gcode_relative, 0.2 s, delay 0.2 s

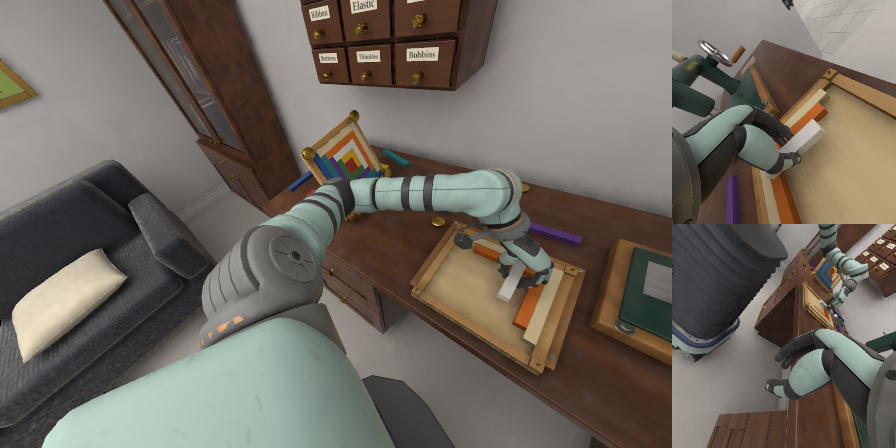R 399 -368 77, -1 0 -100, 1 100 0, 26, tips 13 20 104, 20 59 105, 6 59 105. L 497 147 53, 0 0 -100, -36 93 0, 15, tips 13 -25 104, 20 -52 105, 5 -52 105. Base. Head 63 41. Camera 165 74 521, 17 67 -72, 86 -45 -21

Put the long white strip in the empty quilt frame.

T2 G91 G1 X0.0 Y0.0 Z0.0 A0.0 B0.0 C0.0 S0.1
